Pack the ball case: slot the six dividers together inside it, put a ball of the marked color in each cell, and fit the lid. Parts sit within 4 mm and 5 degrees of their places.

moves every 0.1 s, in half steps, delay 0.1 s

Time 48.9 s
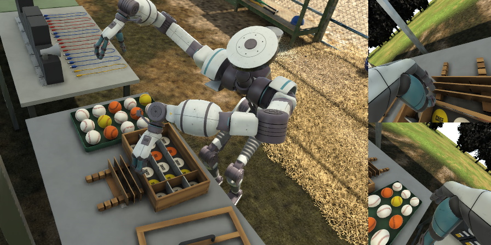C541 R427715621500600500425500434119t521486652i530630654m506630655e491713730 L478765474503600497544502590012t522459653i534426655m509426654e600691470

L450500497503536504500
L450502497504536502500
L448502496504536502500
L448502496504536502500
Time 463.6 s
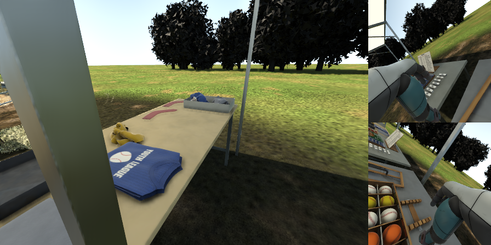C521 R090539000520598506593479529053t521508653i521608655m509554593e000559000 L104528000532594514418534455081t521490653i534387655m509389654e027546016

R470412471501506502500 L551562438491484512500t500489500i500511500m500511500e536456466
R451432452500514504500 L551562438491484512500t500490500i500511500m500511500e542466456
R436462437499518507500 L552564437491484512500t500492500i500511500m500511500e543474454
R429484429499520507500 L552564437491484509500t500492500i500511500m500511500e545480446
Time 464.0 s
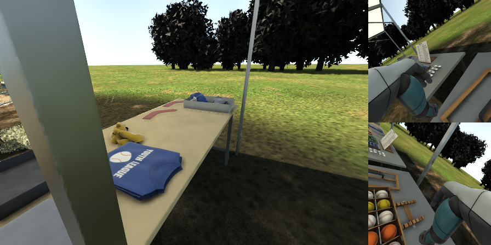C521 R081524000517598504596482521053t521508653i521608655m509554593e000551000 L115542000521597511422523442055t521478653i534401655m509403655e036538007

R425496425500520509500 L551564438491484509500t500492500i500511500m500511500e547490440
R425500425500520509500 L551564438491484512500t500492500i500511500m500511500e546496438
R425500425499520507500 L552564437491484512500t500497500i500507500m500505500e544484435
R425498425499518507500 L552564437491484512500t500498500i500505500m500505500e537466439
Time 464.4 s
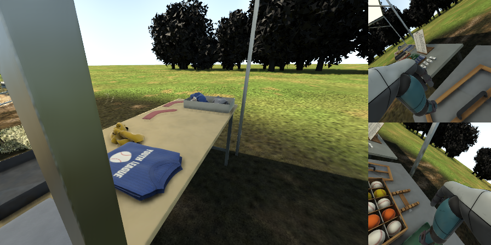C521 R064523000513599502599487506053t521508653i521608655m509554593e000547000 L126557000510599506428512431034t521469653i534414655m509415655e047535000

R425500425500518509500 L548562442492484511500t500501500i500501500m500501500e533454439
R425498425500520509500e400468488 L545558446491484509500t501497499i500502499m500502499e529454441
R425500425500520509500 L536550458493486508500t500499500i500502500m500501500e523464446
R426498427499520507500 L528544471494490506500i500501500e516478462
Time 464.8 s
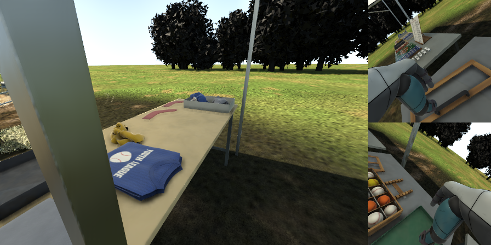C521 R048524000507600501599493491053t521508653i521608655m509554593e000540000 L135570000501600502437502423030t521468653i534416654m509417654e053526000

R426498427499520507500 L517544481t500496500i500502500m500502500e509496479
R427498428499518507500 L509544488t500499500i500501500m501500500
R436498437501516506500 L504526495500500500500t500498500m500501500
R449500448501514506500 Lt500501500m500499500
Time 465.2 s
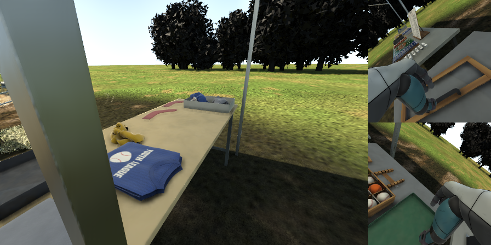C521 R032523000502600500598498478053t521508653i521608655m509554593e000532000 L137578000500600500438500421028t521466653i534418654m509418654e055527000

R472500470
R492500490498502501500
hold
hold
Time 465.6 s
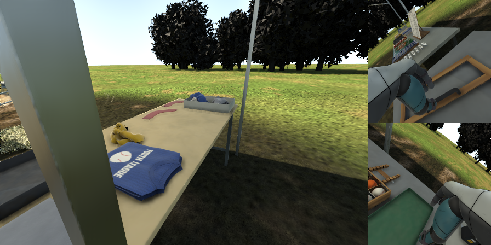C521 R029523000500600500597500475053t521508653i521608655m509554593e000530000 L137578000500600500438500421029t521467653i534418654m509417654e055527000

L503522501
L504544503
L504554503500498500500
L504550503
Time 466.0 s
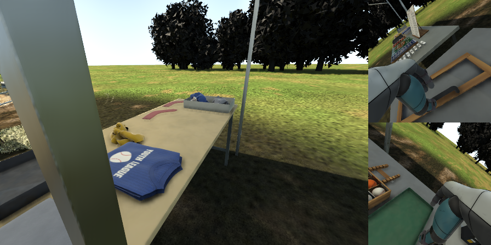C521 R029523000500600500597500475053t521508653i521608655m509554593e000530000 L138585000500600500439500421029t521467653i534418654m509417654e055531000

L503546501e502516499
L500538500e499512503
L499522498e499510503
Le499504503
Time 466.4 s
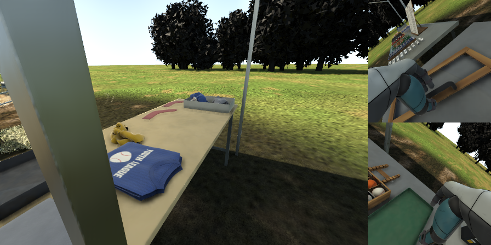C521 R029523000500600500597500475053t521508653i521608655m509554593e000530000 L138593000500600500439500421029t521467653i534418654m509417654e056534000

hold
Lt500499500i500501500m500501500
Lt500496500i500505500m500505500
hold
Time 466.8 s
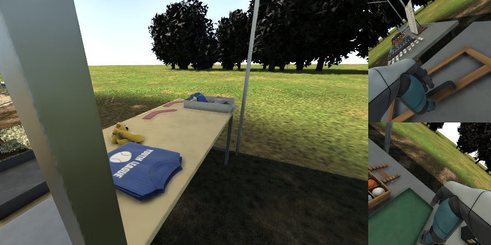C521 R029523000500600500597500475053t521508653i521608655m509554593e000530000 L138593000500600500439500421026t521466653i534419655m509419654e056534000

Lt500496500i500505500m500505500
Lt500496500i500505500m500505500
Li500505500m500505500
Lt500496500i500505500m500505500
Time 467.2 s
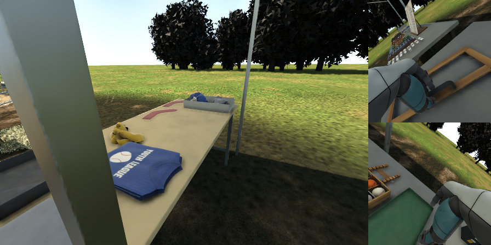C521 R029523000500600500597500475053t521508653i521608655m509554593e000530000 L138593000500600500439500421015t522461653i534426655m509426654e056534000

Lt500496500i500505500m500505500
Lt500496500i500505500m500505500
L500500500t500496499i499502499m500502499
Lt501486495i498506497m499506496
Lt502477491i498510495m499510494
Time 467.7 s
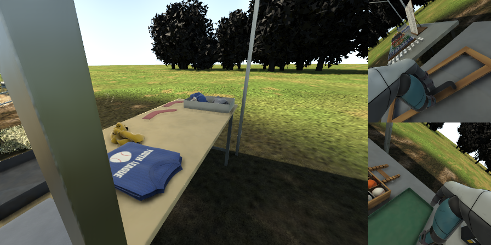C521 R029523000500600500597500475053t521508653i521608655m509554593e000530000 L138593000500600500439500421010t522459653i534429655m509428655e056534000

Lt503476491i498512495m499511494
Lm499512495
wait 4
L498496501
L498494501
hold
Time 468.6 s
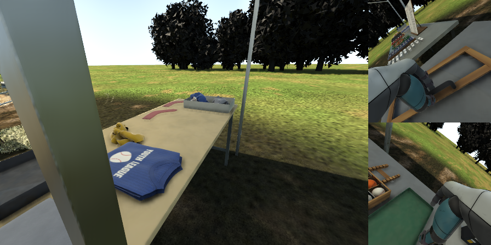C521 R029523000500600500597500475053t521508653i521608655m509554593e000530000 L138593000500600500439500421008t522457652i533429654m509429654e056534000

hold
hold
L500466500
L500432500e496470502
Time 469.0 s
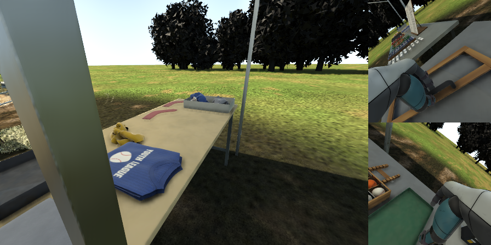C521 R029523000500600500597500475053t521508653i521608655m509554593e000530000 L138591000500600500439500421008t522457653i533429654m509429654e056534000

L499404498e494450501
L496390497e494442497
L493390492500500500500e492426493
L487404484500502500500e489416488
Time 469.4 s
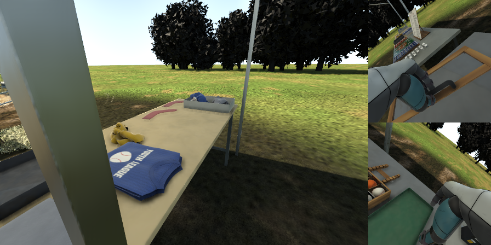C521 R029523000500600500597500475053t521508653i521608655m509554593e000530000 L138570000500600500439500421007t522457652i533429654m509429654e054521000

L480434472500512500500e488428491
L474462462500522500500e488454500
L462488448502530499500e495486503
L452494433502534499500e499494498
